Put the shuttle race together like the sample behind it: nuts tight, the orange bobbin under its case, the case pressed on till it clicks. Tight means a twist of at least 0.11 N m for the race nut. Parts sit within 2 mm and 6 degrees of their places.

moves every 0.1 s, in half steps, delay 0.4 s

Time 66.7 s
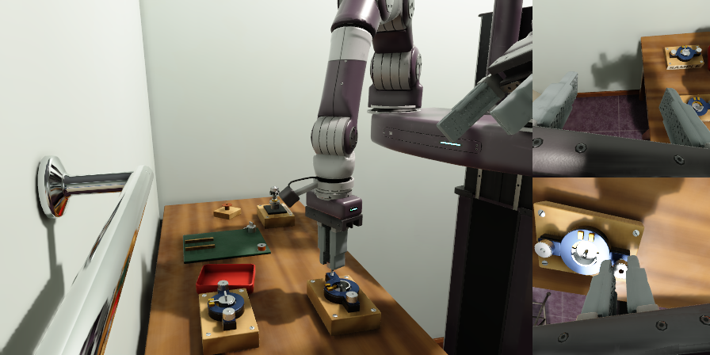C514 R531579418501600500445500583016e549463448 L556511355425563481494522597094e614417402

R500506504
hold
R500498502
hold
hold
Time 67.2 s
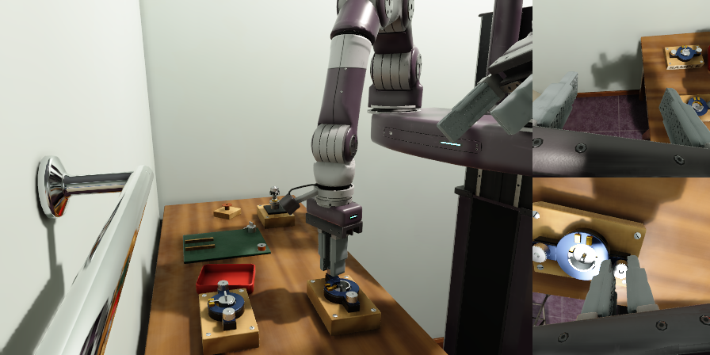C514 R531583418501600500445500583016e549466447 L556511355425563481494522597094e614417402

hold
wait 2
R500498502500548500500
R500498502500596500500
R500498502500618500500
R500498502500618500500
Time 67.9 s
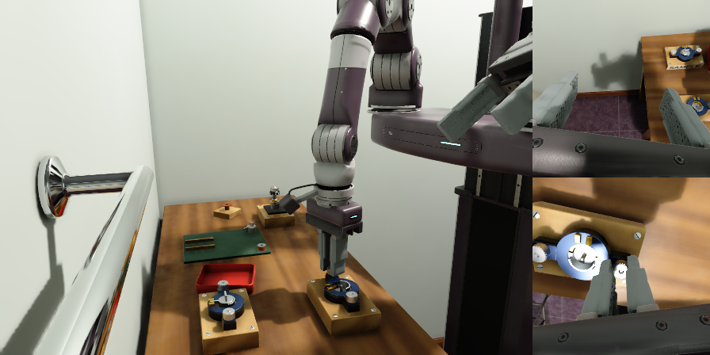C514 R531583418501600500445500583016e549466447 L556511355425563481494522597094e614417402

R500498502500620500500
R500498504500618500500
R500498504502618500500
R500498504502618500500
R500498504500620500500
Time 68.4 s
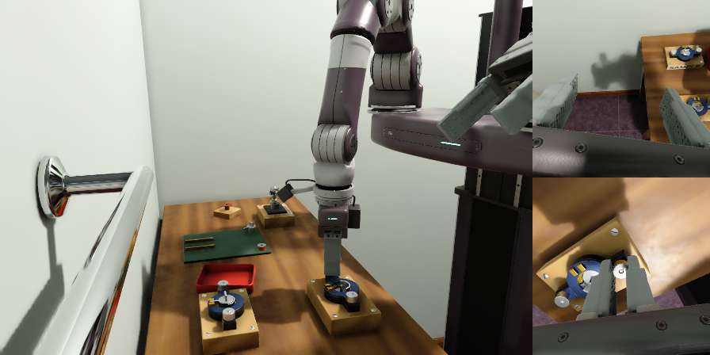C514 R531583418501600500529500596016e548466447 L556511355425563481494522597094e614417402

R500498504500620500500
R500498504502618500500
R500498504502618500500
R500498504500620500500
R500498504500620500500
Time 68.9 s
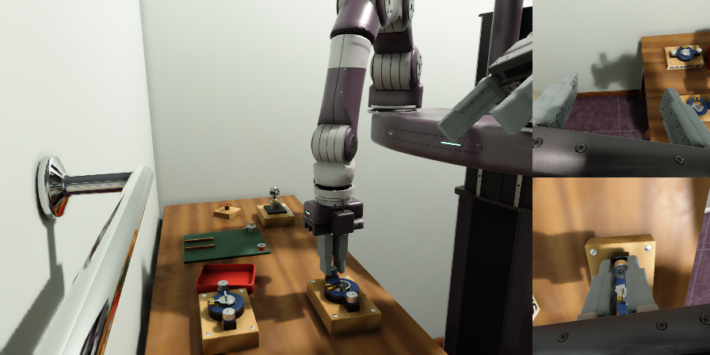C514 R531583418501600500598499520016e548465447 L556511355425563481494522597094e614417402

R500498504500618500500
R500498504500618500500
R500498504502620500500
R502498502502620500500
R502498502500618500500
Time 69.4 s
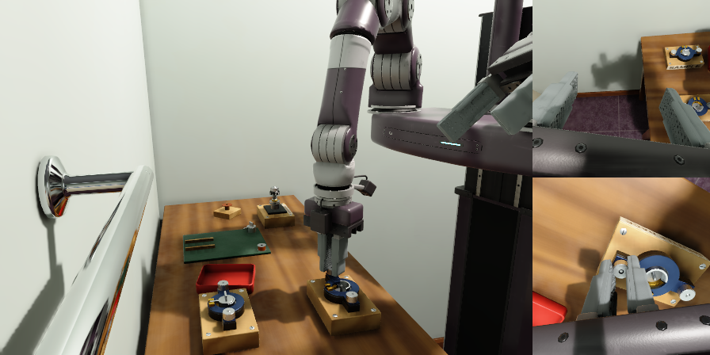C514 R531583418501600500572500430016e548465447 L556511355425563481494522597094e614417402

R502498502500620500500
R500498502500618500500
R500498502500618500500
R500498502502620500500
R500498502502618500500
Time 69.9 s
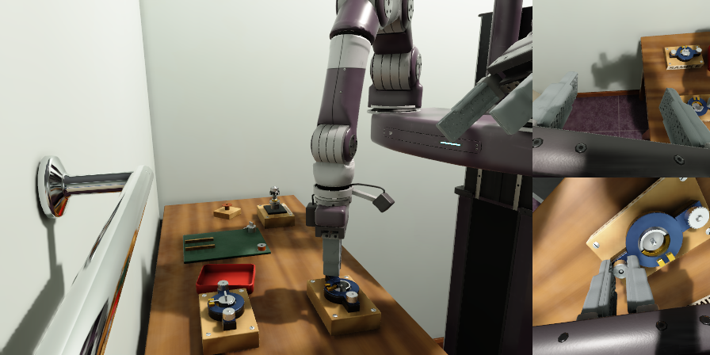C514 R531583418501600500462501407016e548465447 L555511355425563481494522597094e614417402

R500498502500618500500
R500498502500604502510
R500498502500522500507
R500498502500432500500
R502500504500386500500
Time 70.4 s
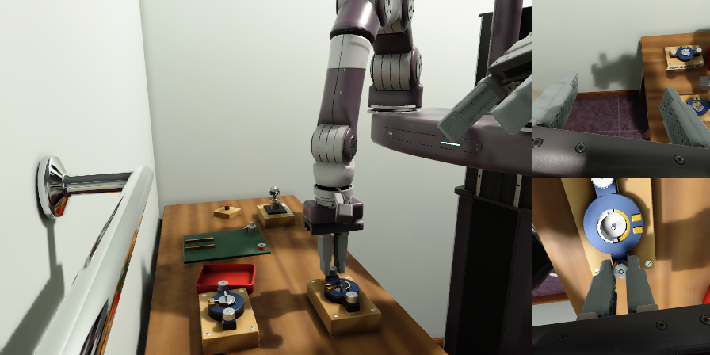C514 R531583418501600500401501490016e548465446 L556511355425563481494522597094e614417402

R502498504500376500500
R502498502498378500500
R500498502498378500500
R500498502500376500500
R500498502500376500500
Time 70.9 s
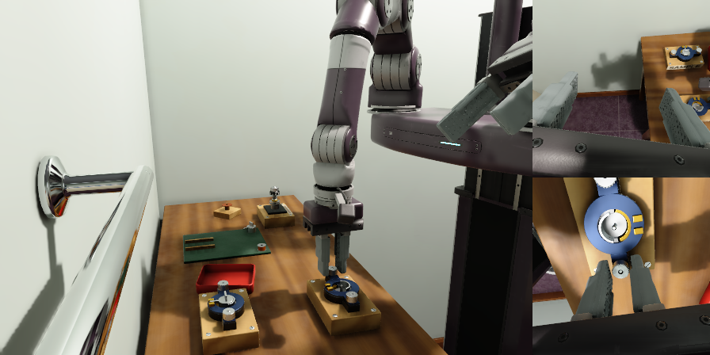C514 R531583418501600501406501465023e548465446 L556511355425563481494522597094e614417402

R502498502500376498500
R502498504500378498500
R500498502500378500500
R500500502500376500500
R502500502500376500500
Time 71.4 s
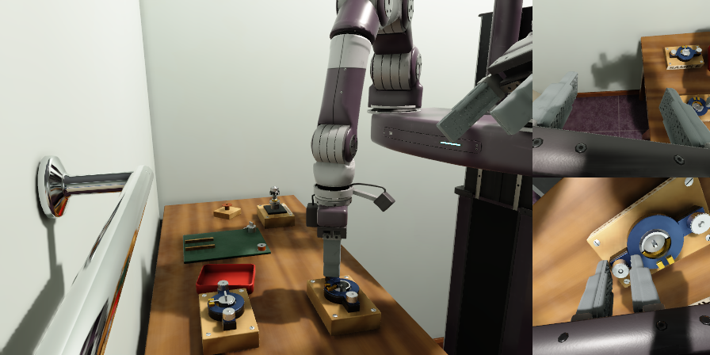C514 R531583418501600500491500400023e548465446 L556511355425563481494522597094e614417402

R502498504498376500500
R502498504498376500500
R500498502500376500500
R500498502500378500500
R500498502500378500500
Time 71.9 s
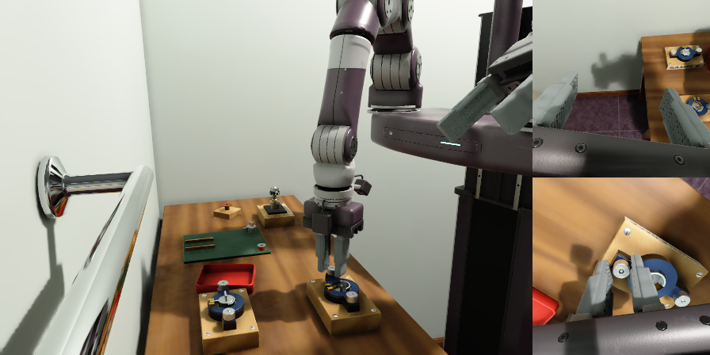C514 R531583418501600501579500439023e548466446 L556511355425563481494522597094e614417402

R502498502500378500500
R502498502500376500500
R502498502500376500500
R500498504498376500500
R500498504498376500500
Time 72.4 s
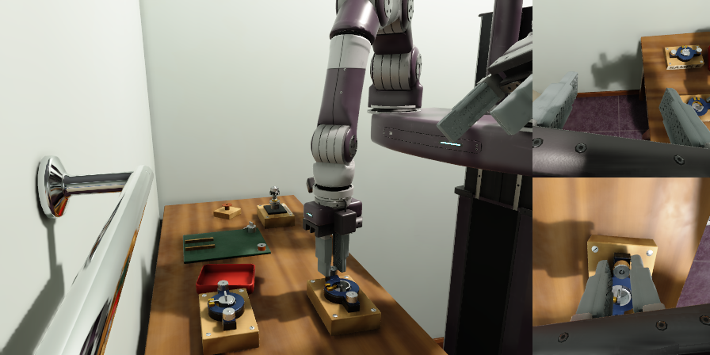C514 R531583418501600501584499554023e548465446 L556511355425563481494522597094e614417402

R500498502500378500500
R502498502500376500500
R502498502500384500489
R502500502500426500500
hold
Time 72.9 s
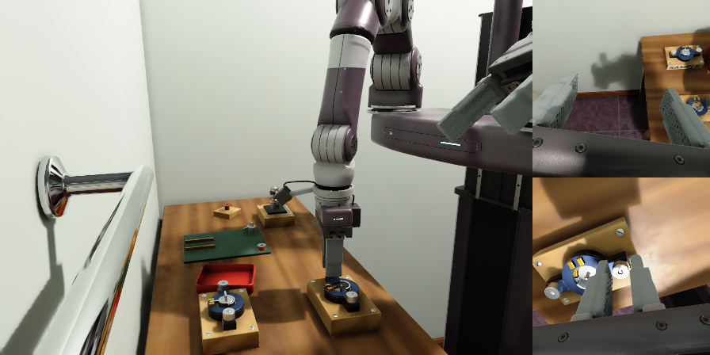C514 R531583418500600500488500599023e548465446 L556511355425563481494522597094e614417402

R500500502498496500493
R500500502498500500493
hold
hold
R500500502500550500500
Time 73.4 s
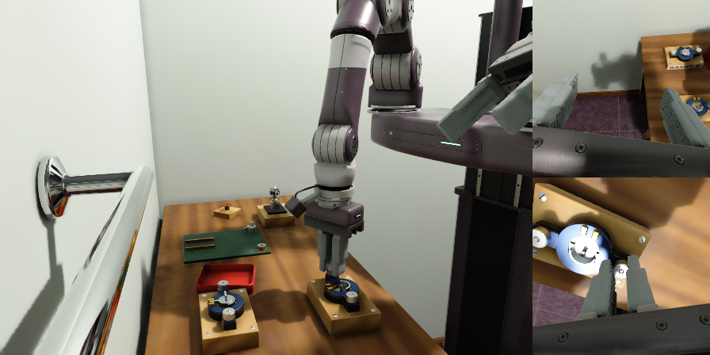C514 R531583418500600501429500570017e548465446 L556511355425563481494522597094e614417402

R500500502500600500500
R500500502500622500500
R500500502500624500500
R500500502500622500500
R500500502500622500500
R500500502500624500500
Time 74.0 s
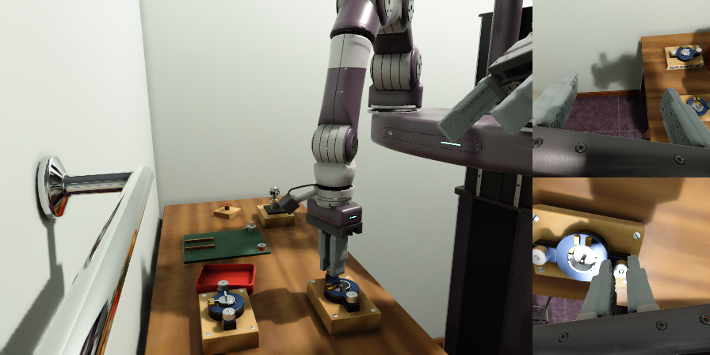C514 R531583418500600500457500590017e548465446 L556511355425563481494522597094e614417402

R500500502500624500500
R500500502500622500500
R500500502500624500500
R500500502502624500500
R500500502502624500500
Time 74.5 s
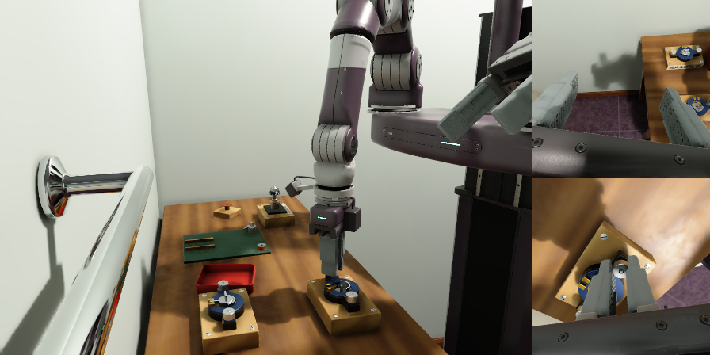C514 R531583418501600500563499578017e548465446 L556511355425563481494522597094e614417402

R500500502500624500500
R500500502500624500500
R500500502500624500500
R500500502500624502500
R500500502500624502500
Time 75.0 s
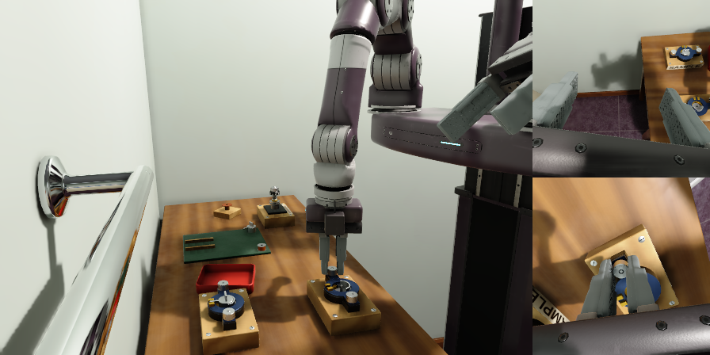C514 R531583418501600501598500478017e548465446 L556511355425563481494522597094e614417402

R500500502500624502500
R500500502500624500500
R500500502500622500500
R500500502500622500500
R500500502500624502500
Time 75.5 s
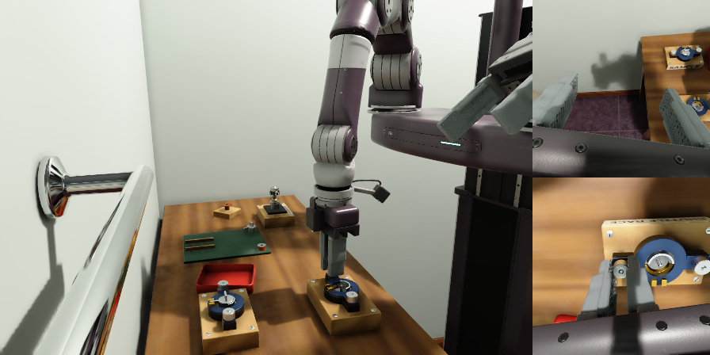C514 R531583418501600501523501403017e548465446 L556511355425563481494522597094e614417402

R500500502500626502500
R500500502500622500500
R500500502500622500500
R500500502500606500510
R500498502500526500506
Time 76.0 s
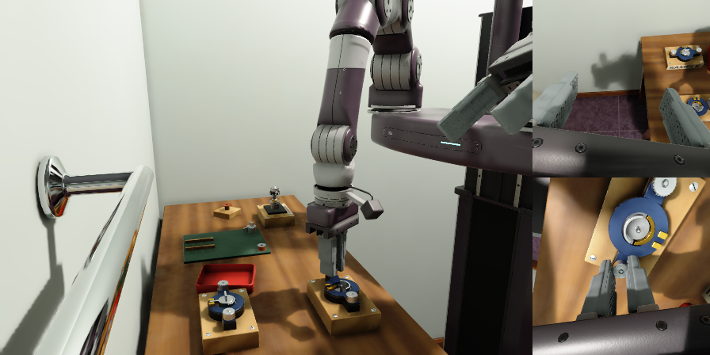C514 R531583418501600500422501438017e548465446 L556511355425563481494522597094e614417402

R500498502500434500500
R500498502500386500500
R502498504498374500500
R502498504498376500500
R502498502500376500500
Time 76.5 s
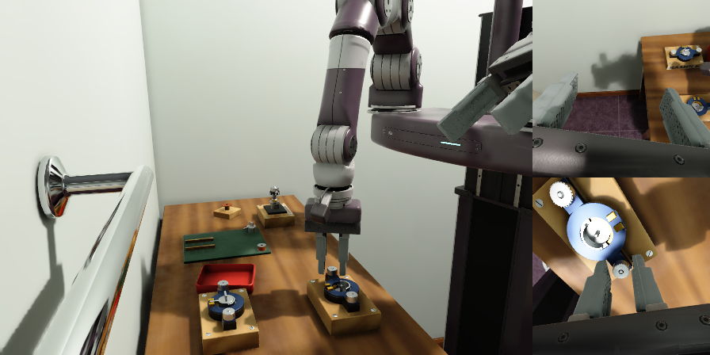C514 R531583418501600500401501517024e548465446 L556511355425563481494522597094e614417402

R502500502500376500500
R500500502500376500500
R500498502500378500500e502502504
R502498502500378498500
R502498504500376498500
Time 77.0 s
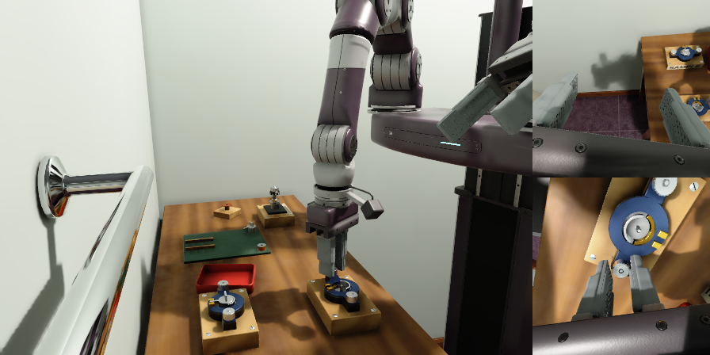C514 R531583418501600500430501429023e548465446 L556511355425563481494522597094e614417402

R500498502498376500500
R500498502498376500500
R500498502500378500500
R500498502500378500500
R502498502500376500500
